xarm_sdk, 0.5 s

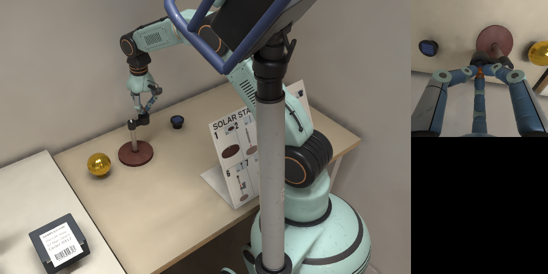R 557 32 190, 0 1 -100, 50 86 1, 9, tips 0 -12 145, 12 7 146, -10 6 146. Base. Camera -309 697 1020, 49 -56 -67, -75 -66 2
arm.set_servo_cartesian([556.8, 31.6, 189.6, 179.7, -0.2, 149.7])
arm.set_gripper_position(53)
arm.move_thumb(0.0, -11.9, 145.5)
arm.move_index(11.6, 6.6, 146.0)
arm.move_middle(-10.4, 6.1, 146.2)
base.move(0.0, 0.0, 0.0)

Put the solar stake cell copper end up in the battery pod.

arm.set_servo_cartesian([557.0, 31.6, 177.1, 179.7, -0.2, 149.7])
arm.set_gripper_position(0)
arm.move_thumb(0.0, -3.0, 140.7)
arm.move_index(-3.4, 0.6, 138.0)
arm.move_middle(3.4, -0.2, 138.9)
